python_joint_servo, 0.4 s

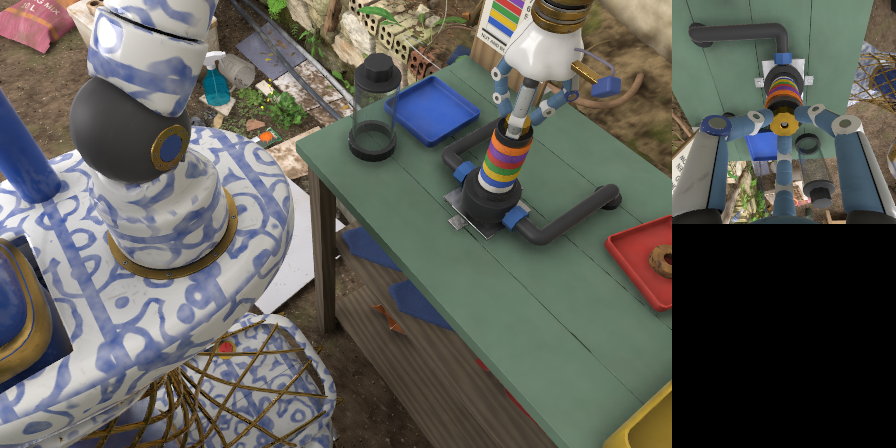R joints -22 38 -53 98 34 62 169, 513 -134 994, 0 -1 -100, -85 53 0, 28, tips 0 -22 145, 21 9 146, -18 11 146. Torso joints 559. Base. Camera 9 -431 1499, 33 47 -82, 83 -57 0
arm.servo_j([-0.378, 0.664, -0.932, 1.707, 0.588, 1.079, 2.955])
arm.gripper.move(0.028)
arm.move_thumb(0.000, -0.022, 0.145)
arm.move_index(0.021, 0.009, 0.146)
arm.move_middle(-0.018, 0.011, 0.146)
torso.move(0.559)
base.move(0.000, 0.000, 0.000)

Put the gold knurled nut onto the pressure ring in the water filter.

arm.servo_j([-0.378, 0.664, -0.929, 1.708, 0.588, 1.079, 2.950])
arm.gripper.move(0.034)
arm.move_thumb(0.000, -0.024, 0.144)
arm.move_index(0.022, 0.012, 0.145)
arm.move_middle(-0.021, 0.012, 0.145)
